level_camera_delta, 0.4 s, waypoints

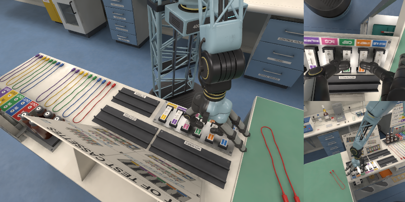R 167 540 326, 5 100 -4, 87 -7 -49, 23, tips 0 -23 156, 30 125 157, 0 24 161, -30 124 157. Camera 565, -4 75 66, 100 5 0

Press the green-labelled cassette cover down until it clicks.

R501478501500500498529t500478507i500500500m500508500r500500500
